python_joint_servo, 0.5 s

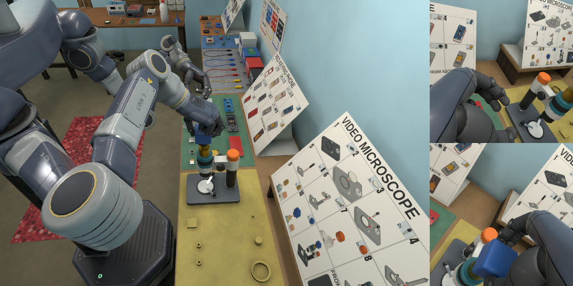R joints 35 102 -76 113 70 -87 79, 464 -75 290, 0 6 -100, 100 1 0, 40, tips 15 17 124, 23 72 125, 6 72 125, -11 43 56, -22 42 51. L joints 1 29 33 111 56 -116 15, 441 158 252, -11 -81 -57, -99 13 -1, 30, tips 15 -24 124, 24 -69 125, 6 -69 125, -10 -40 66, -22 -39 60. Torso joints 588. Base. Camera 461 -567 739, 5 70 -71, 100 -6 1
right.servo_j([0.612, 1.779, -1.334, 1.967, 1.223, -1.527, 1.383])
right.gripper.move(0.040)
right.move_thumb(0.015, 0.017, 0.124)
right.move_index(0.023, 0.072, 0.125)
right.move_middle(0.006, 0.072, 0.125)
right.move_ring(-0.011, 0.043, 0.056)
right.move_little(-0.022, 0.042, 0.051)
left.servo_j([0.024, 0.503, 0.577, 1.945, 0.972, -2.024, 0.265])
left.gripper.move(0.030)
left.move_thumb(0.015, -0.024, 0.124)
left.move_index(0.024, -0.069, 0.125)
left.move_middle(0.006, -0.069, 0.125)
left.move_ring(-0.010, -0.040, 0.066)
left.move_little(-0.022, -0.039, 0.060)
torso.move(0.588)
base.move(0.000, 0.000, 0.000)

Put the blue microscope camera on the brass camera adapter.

right.servo_j([0.601, 1.746, -1.391, 1.983, 1.158, -1.509, 1.396])
right.gripper.move(0.025)
right.move_thumb(0.018, 0.048, 0.115)
right.move_index(0.022, 0.056, 0.121)
right.move_middle(0.006, 0.055, 0.120)
right.move_ring(-0.010, 0.043, 0.056)
right.move_little(-0.021, 0.041, 0.052)
left.move_index(0.023, -0.070, 0.125)
left.move_ring(-0.010, -0.041, 0.066)
left.move_little(-0.021, -0.039, 0.060)
